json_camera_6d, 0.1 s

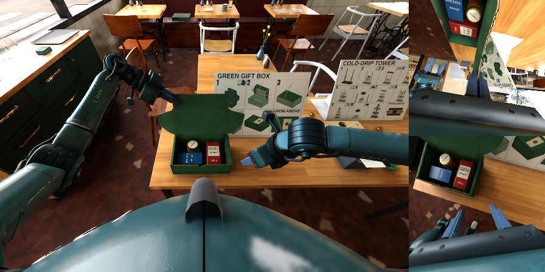R 155 69 504, -21 32 92, 87 -38 33, 59. L -96 -125 572, 79 37 48, -1 -78 62, 2. Base. Head 0 50. Camera 618, 0 -64 -77
{"right": {"position": [0.155, 0.069, 0.504], "rotation": [-0.456, -0.867, 0.200, 0.865, -0.380, 0.326], "gripper": 0.059}, "left": {"position": [-0.096, -0.125, 0.572], "rotation": [-0.607, 0.497, 0.620, -0.009, -0.784, 0.621], "gripper": 0.002}, "base": [0.000, 0.000, 0.000], "head": [-0.001, 0.872]}

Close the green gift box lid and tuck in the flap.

{"right": {"position": [0.155, 0.069, 0.505], "rotation": [-0.456, -0.867, 0.200, 0.865, -0.380, 0.326], "gripper": 0.059}, "left": {"position": [-0.096, -0.121, 0.570], "rotation": [-0.607, 0.430, 0.668, -0.009, -0.845, 0.535], "gripper": 0.000}, "base": [0.000, 0.000, 0.000], "head": [-0.001, 0.872]}
